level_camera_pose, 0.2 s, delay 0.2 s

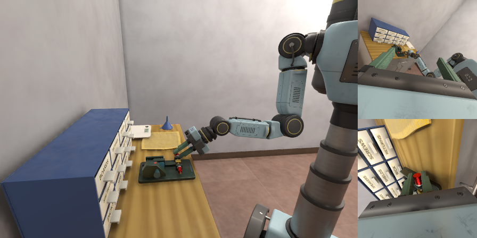R 0 378 632, -82 56 -14, 56 83 7, 20. L 460 -21 194, -76 7 65, 58 -39 72, 110. Camera 1226, 0 33 94, 100 -1 0
R500595408418556486556583507020 L615495298424507565558461572110

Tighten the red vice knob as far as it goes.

R500595409408536485536593504035
